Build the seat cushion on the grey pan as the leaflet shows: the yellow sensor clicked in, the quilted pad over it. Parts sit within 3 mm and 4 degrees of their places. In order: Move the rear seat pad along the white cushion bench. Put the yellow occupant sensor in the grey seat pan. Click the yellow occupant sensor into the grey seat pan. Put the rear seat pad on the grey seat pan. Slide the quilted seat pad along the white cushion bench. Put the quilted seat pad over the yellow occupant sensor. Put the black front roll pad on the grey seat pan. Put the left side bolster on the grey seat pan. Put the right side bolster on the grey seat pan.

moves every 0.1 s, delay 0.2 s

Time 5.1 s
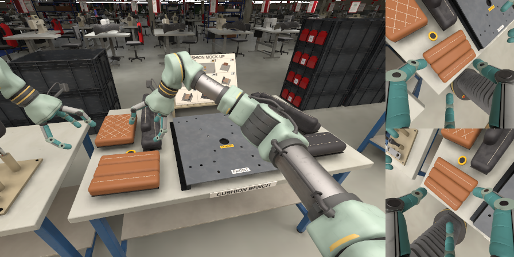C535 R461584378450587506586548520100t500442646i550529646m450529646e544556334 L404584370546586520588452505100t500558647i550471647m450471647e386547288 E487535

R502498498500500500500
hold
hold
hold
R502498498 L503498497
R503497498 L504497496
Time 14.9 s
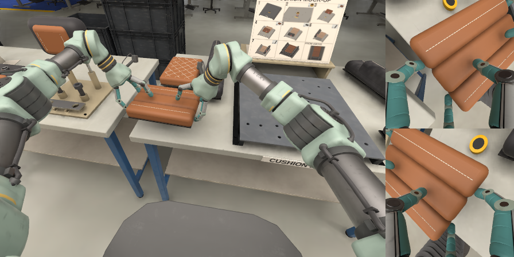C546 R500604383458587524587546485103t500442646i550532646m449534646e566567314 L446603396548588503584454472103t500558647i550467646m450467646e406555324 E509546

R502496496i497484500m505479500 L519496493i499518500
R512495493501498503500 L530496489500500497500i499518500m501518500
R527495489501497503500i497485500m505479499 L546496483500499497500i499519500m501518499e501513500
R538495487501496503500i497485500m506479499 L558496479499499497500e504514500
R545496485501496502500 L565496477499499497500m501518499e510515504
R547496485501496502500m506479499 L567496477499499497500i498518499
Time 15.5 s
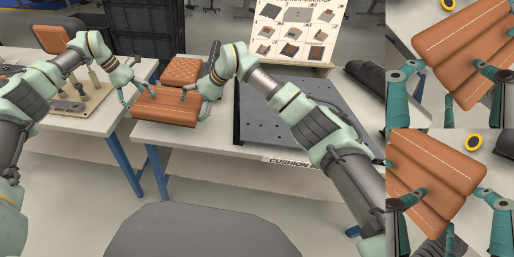C546 R508603382458587524588546486102t500442646i550530647m449531646e576568311 L453603393548588504585455473101t500558647i551470646m450469646e404558323 E509546

R543497484i497485500m506478499 L563498478
R537499486 L558499481m500518500
R524505488m506478499 L546506484
R512512492 L534513488m500518500
R501512495i497484499m507477499 L523513491i498518500
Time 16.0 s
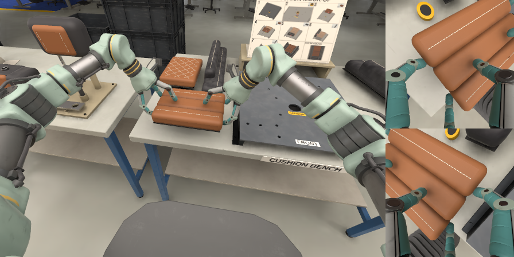C546 R529603376458588523588545489101t500442646i550529647m449531646e593569305 L474603387548588505586455476101t500558647i551471646m450470646e408561325 E509546

R494507497 L516507494
Lm500519499
Rm507477499 Li497518499
Ri497485500
Rm508476499 Lm499519499
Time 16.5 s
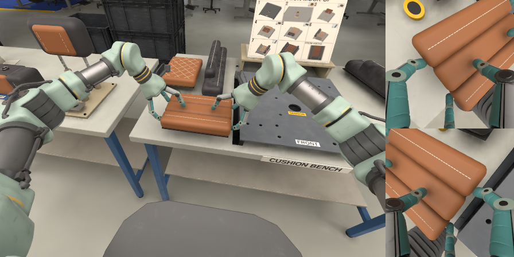C546 R533608375458588523588545489101t500442646i550529646m449530646e595572303 L478608385548588505586455476101t500558647i551471647m450470647e409563325 E509546

R489498498501498503500 L512499494499501497500
R489500498 L512501493
R488504498 L512505493m500519499
R489508498 L512508493
R489511499m508475498 L512511494
R489513499 L512513494
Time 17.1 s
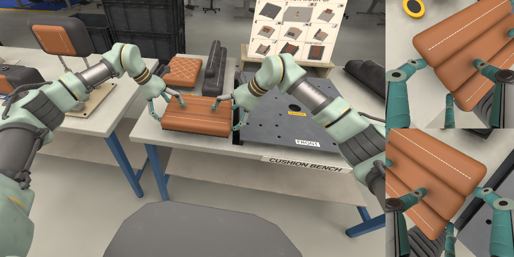C546 R533609375458588523589545490101t500442646i550529647m449530647e595573303 L478609385548588506586455477100t500558647i550471647m450471647e408565324 E509546

R489509499m509475498 L512510495i498517499
hold
R489499498501499504500
L513500494
hold
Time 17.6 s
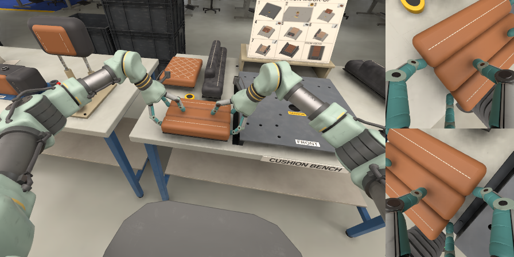C546 R533614375458588523589545490100t500442646i551528647m449529646e595575303 L478614385548588506586455476100t500558647i550471646m449471646e408567324 E509546

Lt500498500i496513500m503514500
R496497497e497506500 L506498496t500489500i490509500m510509500
R505495496i496487499e503505497 L497496498t500488500i489507500m511507500
R511484495e507499497 L490487499i490507500m510507500
R513470495i497491499m507481498 L487475499i490508500m510508500
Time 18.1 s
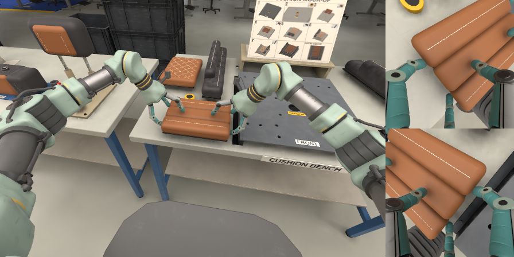C546 R534614374457587522588546491097t500442646i551523647m450522647e595576302 L477614385548587505586454476093t500549647i549470646m452470646e408567324 E509546

R514457488500500501500m505491499 L485461497499496500500t500496500i496504500m503504500
R516451480499500499500i502509501m502500501 L483453494498491503500i496503500m504504500
R522457467497500498500i503512501m497514502 L477457489495485506500t500492498i489506498m510507498
R527466457496500497500i502512500m494519501 L471466486494480509500t500499500i499501500m501501500
R531476450495500496500i501507500m494517500 L465476484492476510500i500500501m500500501
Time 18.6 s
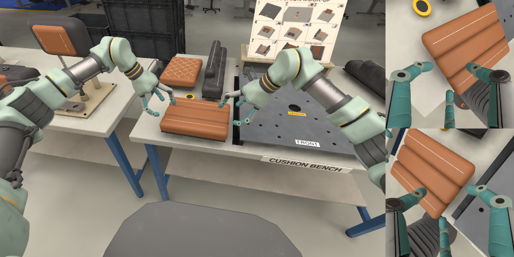C546 R541599369456587522588546491089t500442646i549522647m456511646e603568299 L470600384547588506588455484069t500542646i537479646m463479646e403559323 E509546

R532479449495500496500m495511500 L464480483492475511500i503498501m498498501
R532480448495500496500 L463481483492475511500
R532479449495500496500 L463482483492475511500
R532479448495500496500e529485472 L463482484492475511500
R532479449495499496500e527486471 L464482484492475511500
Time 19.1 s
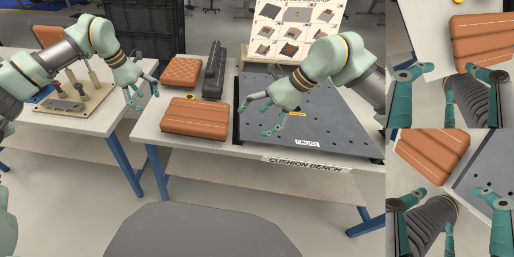C546 R554589347462591516591540487100t500442646i550529647m450529647e619561288 L454591378529595510593469522070t500543647i537479647m463478647e394550318 E509546

R532480448495499496500e527486468 L464482484492475512500
R532479449495499495500e525485468 L464481484492475512500
R531481450495500495500 L465483484493476511500
R528482454495500496500 L468484486493478510500
R523484462496500497500 L473486488494481508500
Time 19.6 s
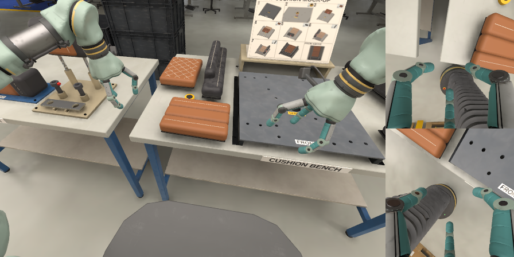C546 R568581325468594510593533485100t500442646i550529647m450529647e631555273 L438584371510599506581489558070t500543647i537479647m463478647e389541314 E509546

R518487470497500498500 L478489491495485507500
R512492481 L486493494497490504500
R506496490
R502498496499499499500 L498498498
hold
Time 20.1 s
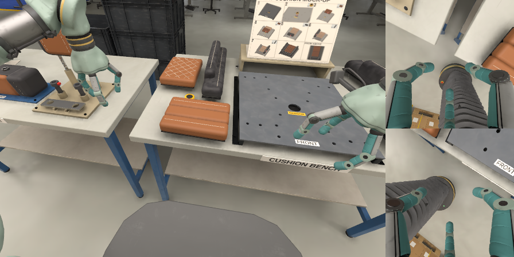C546 R575576314470595506594530484100t500442646i550529647m450529647e636551264 L429580368500600500568500574070t500543647i537479647m463478647e388537312 E509546

hold
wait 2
R499499499
L499498500
hold
R499499499
